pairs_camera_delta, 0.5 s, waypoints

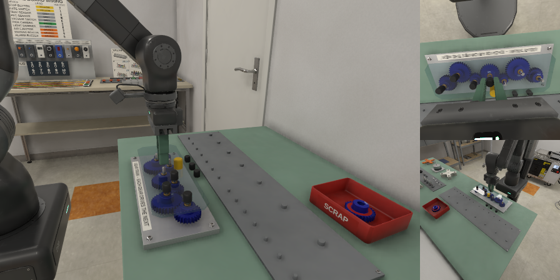R -109 39 590, -3 93 36, -33 -34 88, 17. Base. Camera 323, 3 -93 -35

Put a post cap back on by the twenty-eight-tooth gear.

position x=+0 y=+13 z=+4 rotation rx=+0.0 ry=+0.0 rz=+0.0 grip=-17 | base forward=+0 left=+0 turn_left=+0.0
